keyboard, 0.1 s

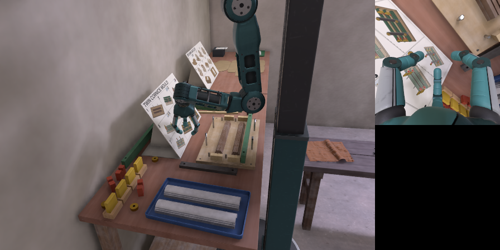R -56 585 1049, -5 99 15, -2 15 -99, 51, tips 0 -40 153, 35 20 152, -18 11 153. Base. Camera 701, -4 47 88, 100 8 0

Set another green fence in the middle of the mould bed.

> a10 f1 s21 i1 q3 l1
